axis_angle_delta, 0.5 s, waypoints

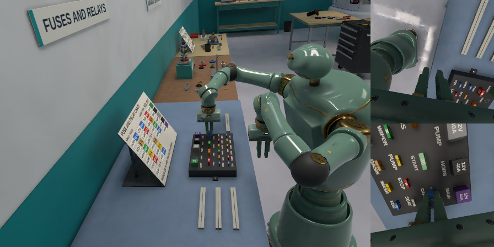R 524 -178 73, 0 1 -100, 98 -17 0, 8. L 369 150 152, 1 -1 -100, 99 -17 1, 15. Base. Camera 678 962 765, -3 -88 -48, -99 8 -8

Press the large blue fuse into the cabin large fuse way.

right position: 0.0 0.0 -1.2; rotation: 0.73 -0.68 -0.01 0.2; gripper: 0.0
left position: 0.0 0.0 0.0
